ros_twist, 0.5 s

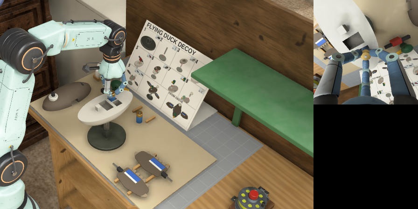R 426 31 209, -1 0 -100, 87 50 -1, 20, tips 0 -18 146, 16 9 147, -15 9 146. Base. Camera -365 -949 1268, 54 52 -66, 72 -69 6

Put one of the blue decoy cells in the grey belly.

twist: {linear: {x: 0.000, y: 0.000, z: -0.031}, angular: {x: 0.00, y: 0.00, z: 0.00}}
gripper: {position: 0.005}
thumb: {thumb_x: 0.000, thumb_y: 0.000, thumb_z: 0.000}
index: {index_x: 0.000, index_y: 0.000, index_z: 0.000}
middle: {middle_x: 0.000, middle_y: 0.000, middle_z: 0.000}
cmd_vel: {linear: {x: 0.000, y: 0.000}, angular: {z: 0.000}}
